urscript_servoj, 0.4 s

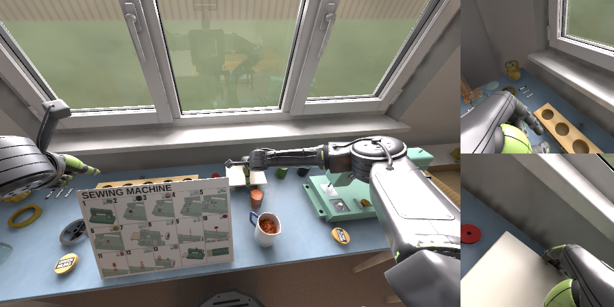R joints 84 30 -113 87 44 -51 83, 579 -135 55, -1 1 -100, 100 -2 -1, 96, tips 17 -18 120, 21 111 122, 4 109 124, -13 109 120, -28 103 103. L joints 79 73 -61 140 54 -110 133, 420 323 322, 48 -17 -86, -34 -94 0, 2, tips 15 -34 124, 16 -60 125, 7 -43 74, -10 -40 66, -21 -39 59. Torso joints 420. Base. Camera 105 -8 635, 73 -8 -68, -11 -99 0
servoj([1.4708, 0.5313, -1.9741, 1.5232, 0.7766, -0.8932, 1.4487]) # right
rq_move(0) # right
set_thumb([0.017, -0.018, 0.120]) # right
set_index([0.021, 0.111, 0.122]) # right
set_middle([0.004, 0.109, 0.124]) # right
set_ring([-0.013, 0.109, 0.120]) # right
set_little([-0.028, 0.103, 0.103]) # right
servoj([1.3767, 1.2657, -1.0628, 2.4371, 0.9341, -1.9172, 2.3234]) # left
rq_move(249) # left
set_thumb([0.015, -0.034, 0.124]) # left
set_index([0.016, -0.060, 0.125]) # left
set_middle([0.007, -0.043, 0.074]) # left
set_ring([-0.010, -0.040, 0.066]) # left
set_little([-0.021, -0.039, 0.059]) # left
set_torso([0.420])
set_base([0.000, 0.000, 0.0000])

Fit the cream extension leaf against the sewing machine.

servoj([1.5046, 0.5509, -1.9565, 1.5677, 0.7988, -0.9365, 1.4439]) # right
set_thumb([0.013, 0.012, 0.125]) # right
set_index([0.021, 0.086, 0.129]) # right
set_middle([0.005, 0.095, 0.126]) # right
set_ring([-0.012, 0.102, 0.122]) # right
set_little([-0.028, 0.101, 0.104]) # right
servoj([1.3771, 1.2668, -1.0621, 2.4388, 0.9351, -1.9175, 2.3239]) # left
set_thumb([0.016, -0.034, 0.124]) # left
set_index([0.016, -0.061, 0.125]) # left
set_middle([0.007, -0.043, 0.073]) # left
set_base([0.000, 0.000, 0.0002])
